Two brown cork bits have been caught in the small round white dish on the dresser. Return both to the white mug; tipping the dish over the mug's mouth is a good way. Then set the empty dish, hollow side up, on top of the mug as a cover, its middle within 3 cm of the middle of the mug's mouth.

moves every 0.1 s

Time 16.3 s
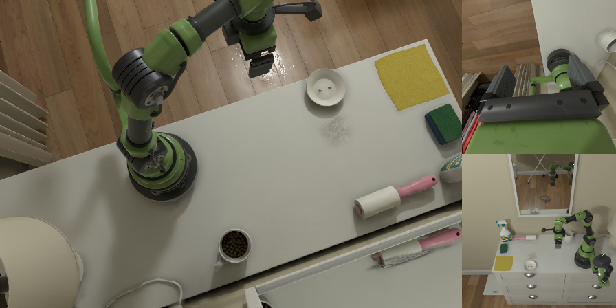C579 R510676330500600500533500405094

R500500500500500500460
R504507503497497499460
R510518507493493497460
R518533513488488495460
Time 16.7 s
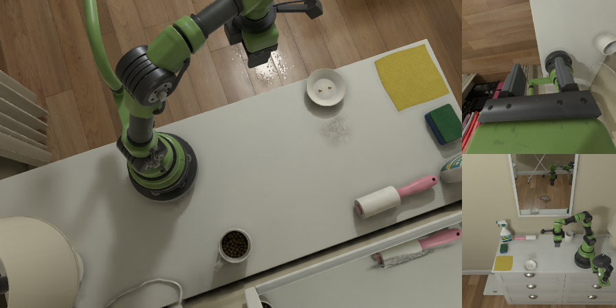C579 R511679331502600496536496407052

R525547518483483492468
R531559521480479489500
R535567522479476486500
R537571521479475484500
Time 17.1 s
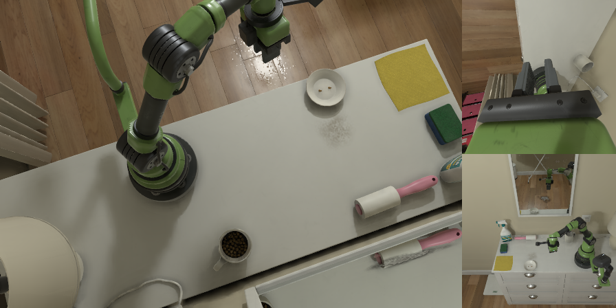C579 R521697337516596476554471421022

R537574521480474483500
R536575519481474482500
R535576519483475481500
R534577517485476481500
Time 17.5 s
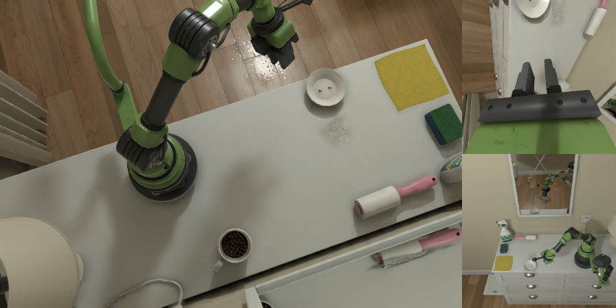C579 R533720343542584464564445446022

R533577516486476480500
R530573514488477481500
R527567512491479483500
R522557509493483485500
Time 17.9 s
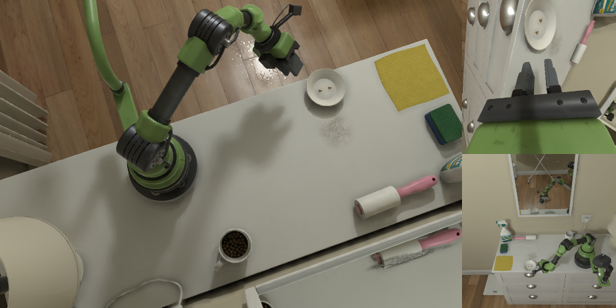C579 R542743347565568466561427469022

R517547507495486488500
R512533505497490491500
hold
hold
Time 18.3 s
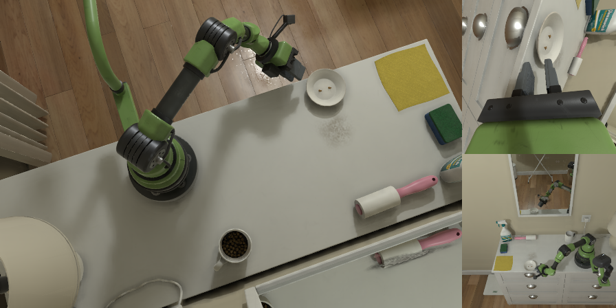C579 R546753348574560471556420478022

hold
hold
hold
R506507499
R511513498
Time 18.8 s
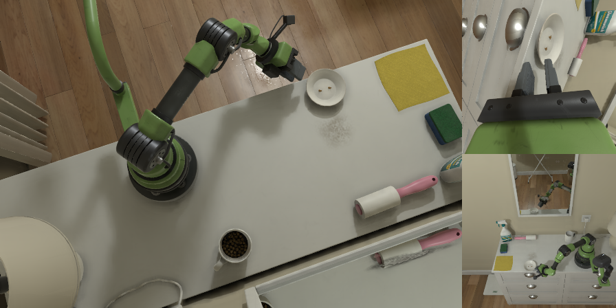C579 R546754348575560472556420478022

R516516496
R517515495
R517512495
R516509495
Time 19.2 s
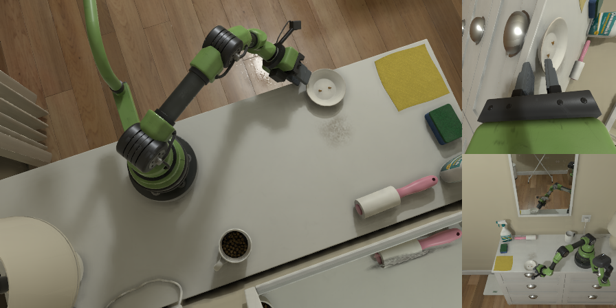C579 R552759347574560471556420478022

R515506495
R513504495
R509502497
R505501498
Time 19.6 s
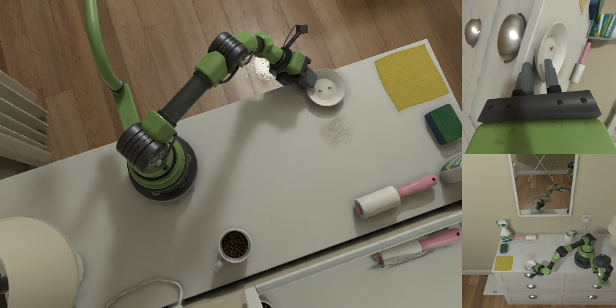C579 R556760345574560471556420479022

hold
hold
hold
R501501500500500500478
hold
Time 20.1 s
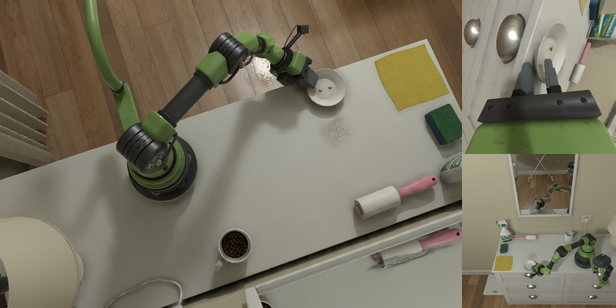C579 R556760345574561471557420478018

hold
hold
R500500500
R500495500500500500500
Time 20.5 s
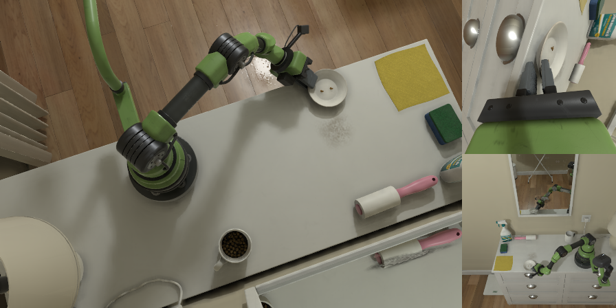C579 R556760345574560471556420479013

R500489499500501500500
R499477497500504499500
R498467493499509498500
R495456484499516498500
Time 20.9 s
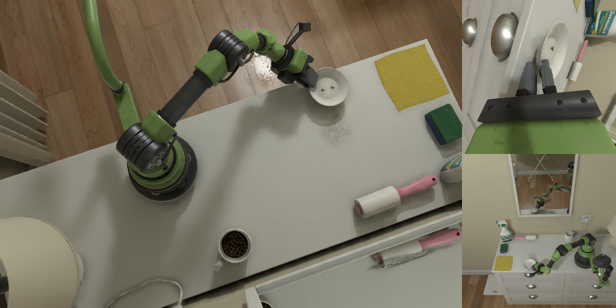C579 R556755344574560469555420477013

R492449474499523498500
R488447460499529499500
R485449447499534499500
R480456436499536500500
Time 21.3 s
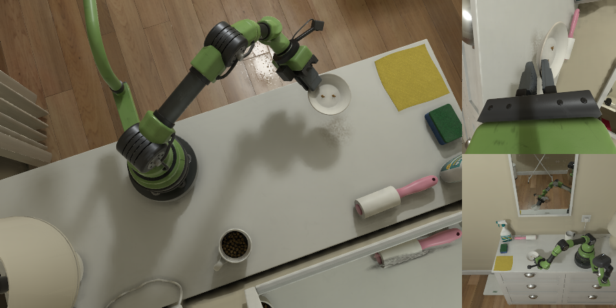C579 R553739334563559449546419463013

R475463429499537500500
R469472425499537500500
R465480423499537500500
R460487423499536499500
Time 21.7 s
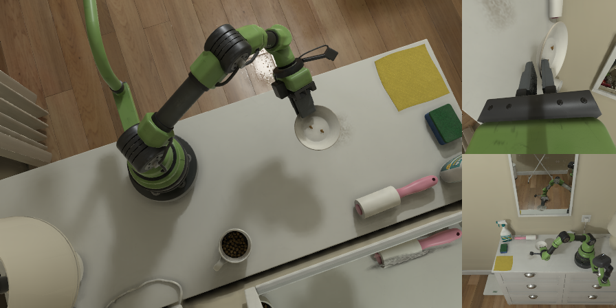C579 R545729311539559429528419448013

R456492425499535499500
R452496427499534500500
R449498430499533501500
R447499434501532504500
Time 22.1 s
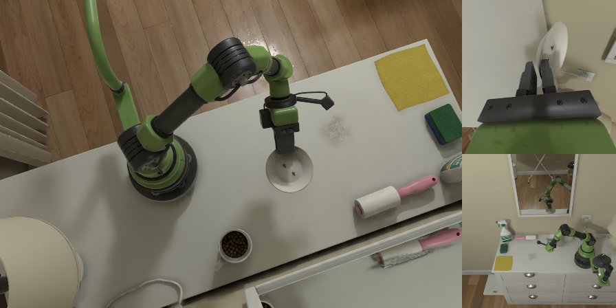C579 R530727288511559420508419442013

R446498439504531508500
R448498446508529512500
R451498454512526516500
R456499461513524516500
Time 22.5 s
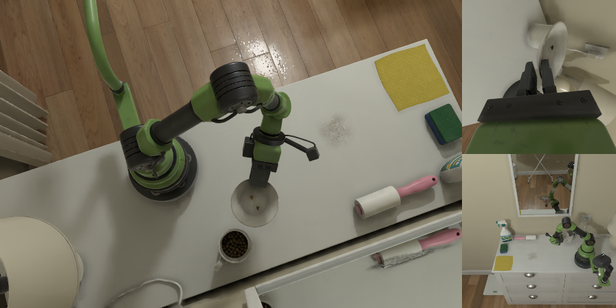C579 R516727272483563424497423437013

R459500466513521514500
R464501471510519510500
R469501476508516507500
R479501484505511505500
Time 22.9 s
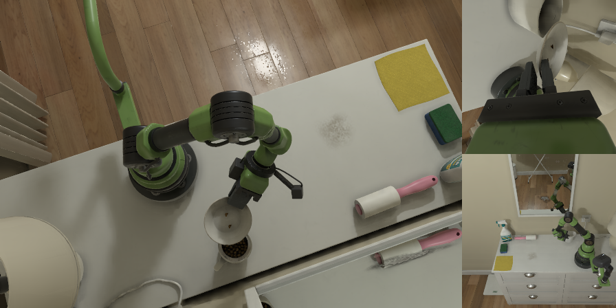C579 R502727261456568441491432427013

hold
hold
hold
hold
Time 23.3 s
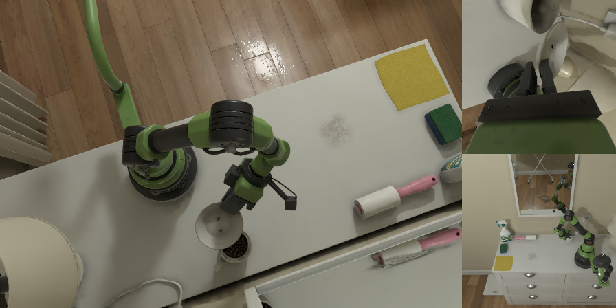C579 R499727258452569445489434426013

hold
R498498498505496504500
R496496497510492508500
R493494495515487513500
R493494493518483516500
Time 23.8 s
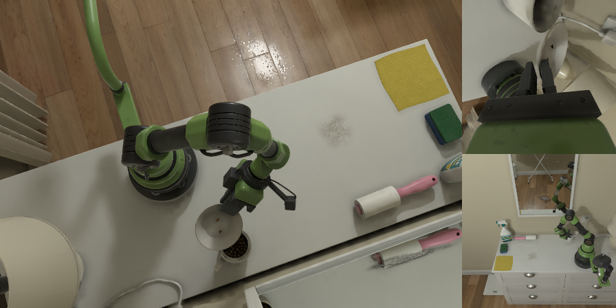C579 R498726258451570448498440420013

R493493491520481520500
R495492489520480522500
R497491488520480524500
R498491488519480525500
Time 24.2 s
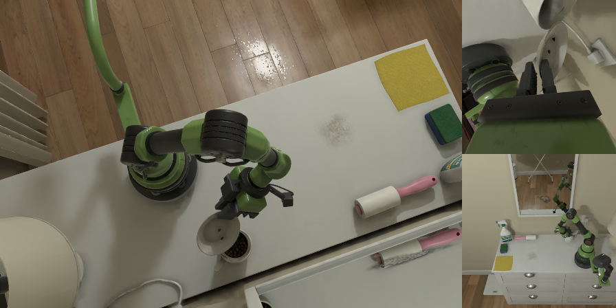C579 R496724255446569453527461412013

R500491488518479527500
R502492487516479527500
R505493487515479528500
R507495488513479529500
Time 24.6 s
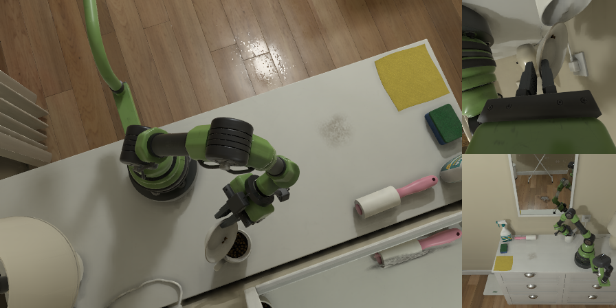C579 R497722251438563453551486415013

R508497489512480530500
R510499490510480530500
R511500492508480531500
R512500494507479531500
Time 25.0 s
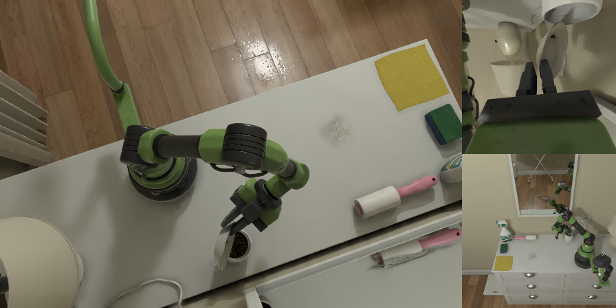C579 R500721247431546444569520431013

R512500495505479531500
R512500497503479531500
R511502499501480532500
R511503500500480532500
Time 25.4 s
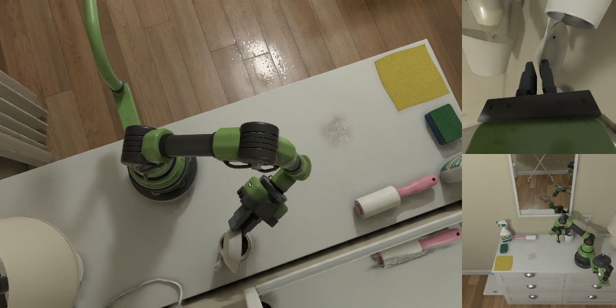C579 R503721246433525430571548449013

R510505502498480532500
R509507503496480531500
R508508505494479531500
R507509506493480530500
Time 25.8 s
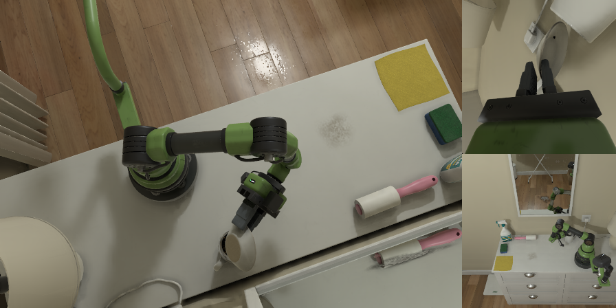C579 R506723247445501416561570461013

R506510507491480530500
R505511508489480529500
R504511508488481527500
R503511508488482525500
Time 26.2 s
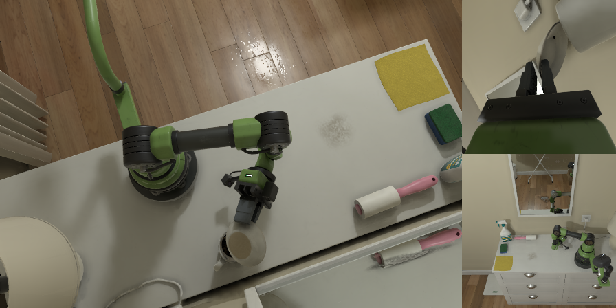C579 R508726249469477408544583465013

R501511507489485521500
R500509506491488517500
R500506504494492511500
R500503502
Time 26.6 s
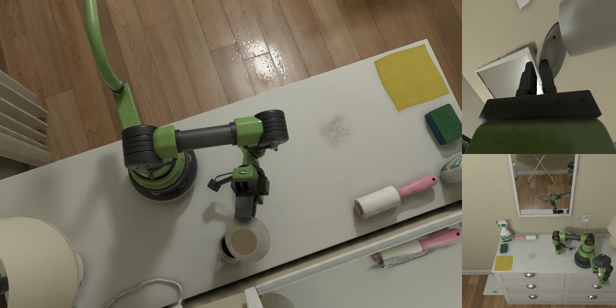C579 R508729251489463408531587462013

hold
hold
hold
hold
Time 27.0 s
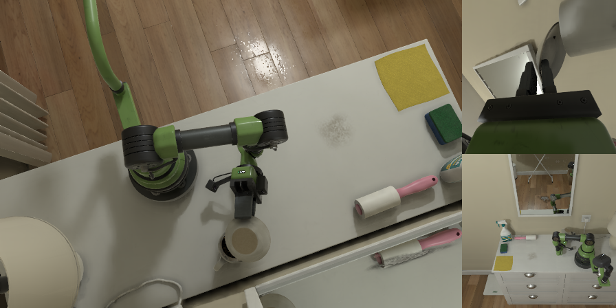C579 R508730251491462408530587461013

hold
hold
hold
hold
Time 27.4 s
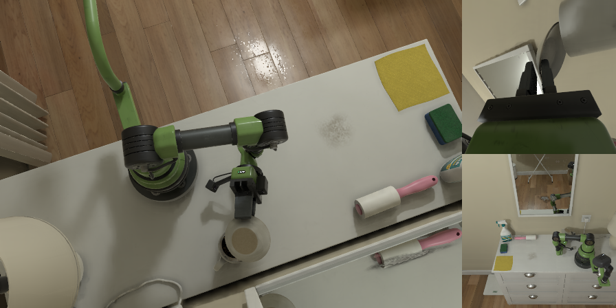C579 R508730251491462408530587461013

R500500500499500500500
hold
hold
hold
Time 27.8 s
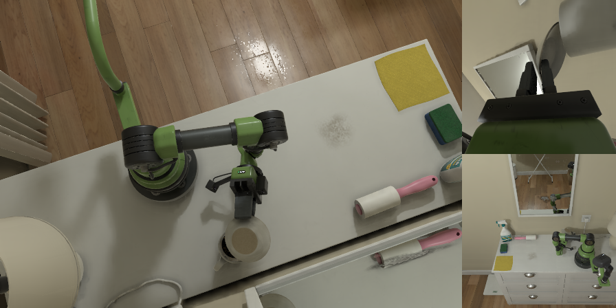C579 R508730251491462408530587461013

hold
hold
hold
hold
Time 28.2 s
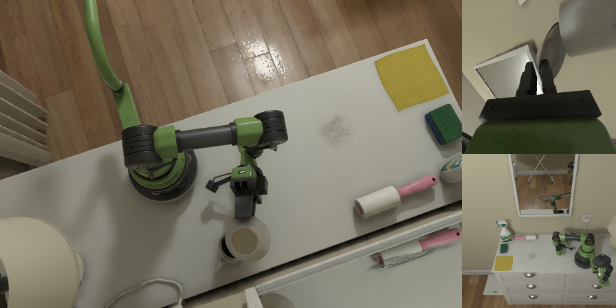C579 R508730251491462408530587461013

hold
hold
hold
hold
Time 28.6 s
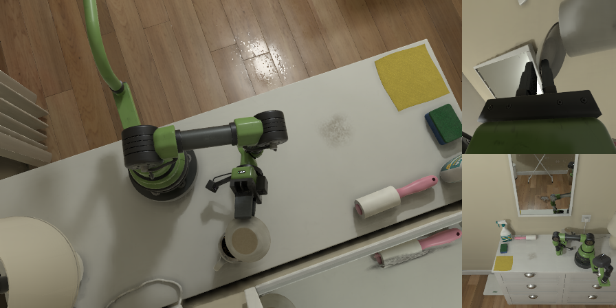C579 R508730251491462408530587461013

hold
hold
hold
hold
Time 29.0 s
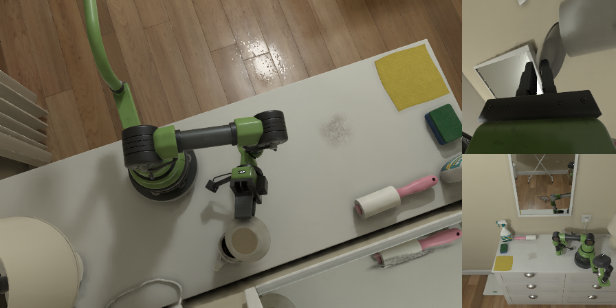C579 R508730251491462408530587461013

hold
hold
hold
hold
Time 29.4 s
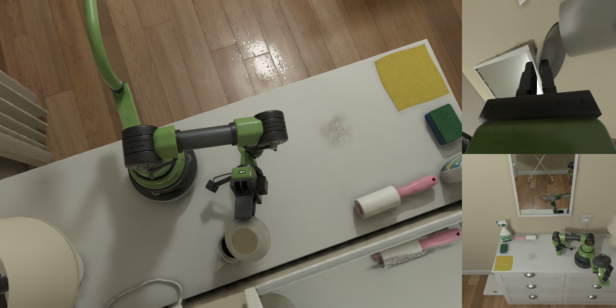C579 R508730251491462408530587461013

hold
hold
hold
hold
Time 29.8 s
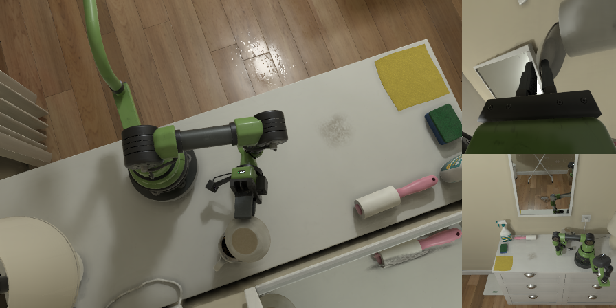C579 R508730251491462408530587461013

hold
hold
hold
hold
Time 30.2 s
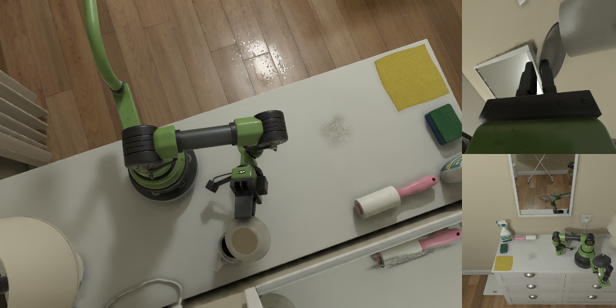C579 R508730251491462408530587461013

hold
hold
hold
hold
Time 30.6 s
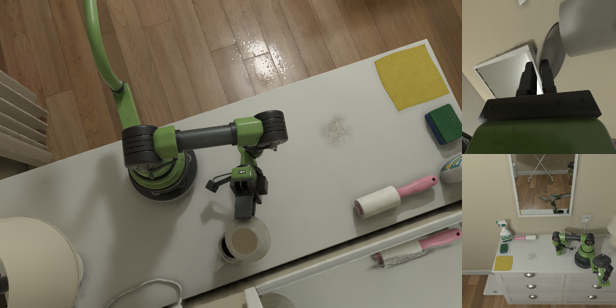C579 R508730251491462408530587461013

hold
hold
hold
hold
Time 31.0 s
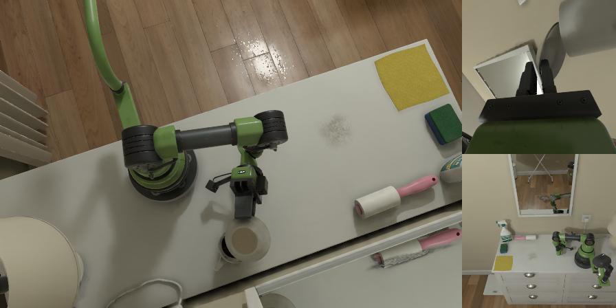C579 R508730251491462408530587461013

hold
hold
hold
R500499500500500499500
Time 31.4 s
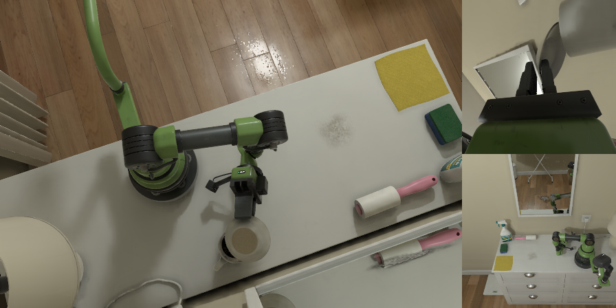C579 R508730251491462408530587461013

R499496498503504494500
R499492496507507489500
R498486493510512481500
R496483492512515476500
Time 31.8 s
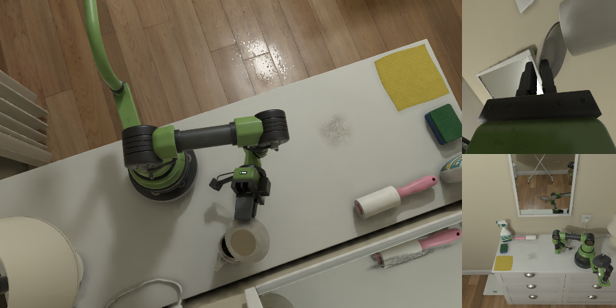C579 R508728250482469407536586464013

R494480492513517472500
R492480492513518470500
R491480493511518469500
R491482493510519468500
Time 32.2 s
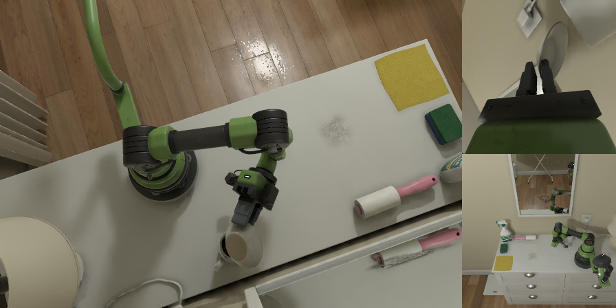C579 R506721248457492410556576467013

R491483495508519467500
R491485496506519467500
R491488498504519467500
R491491499503519467500
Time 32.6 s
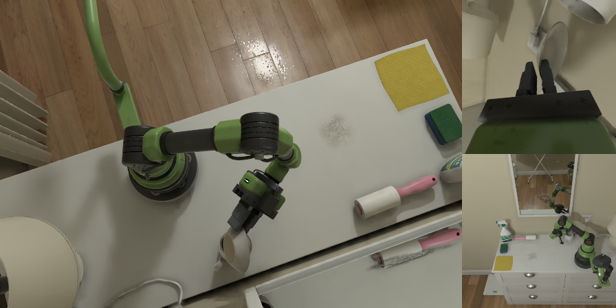C579 R503717246442514420571558460013

R492495500501518466500
R493498502500518466500
R495502502498519466500
R497504503496519467500
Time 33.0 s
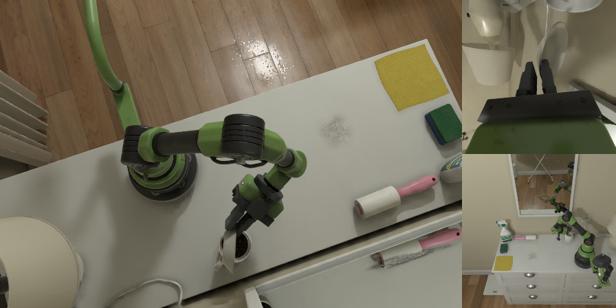C579 R501716246437541434578527443013

R499505503494519467500
R501506503492519467500
R503507503491519467500
R505509503490519468500
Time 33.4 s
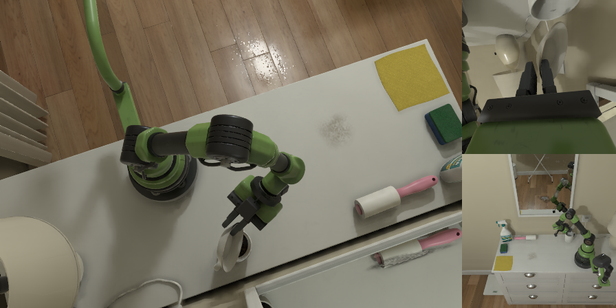C579 R501717247443559442568495427013

R506511502488519469500
R507512501486519469500
R507514501484519470500
R508515500483519471500
